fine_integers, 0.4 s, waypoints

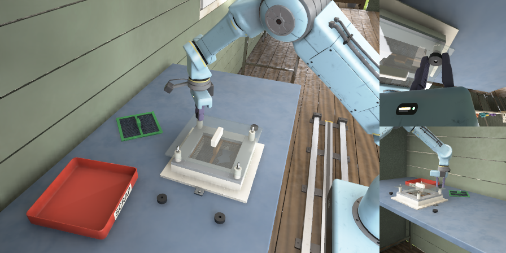R 604 -169 98, -1 1 -100, 57 -82 -2, 26. Base. Camera 337 546 585, 31 -75 -58, -92 -38 0
60377,-16936,9850,-29836,-9336,27,2635,0,0,0

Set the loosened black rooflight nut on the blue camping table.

60817,-16047,9859,-22902,-21363,-64,0,3,-18,-2
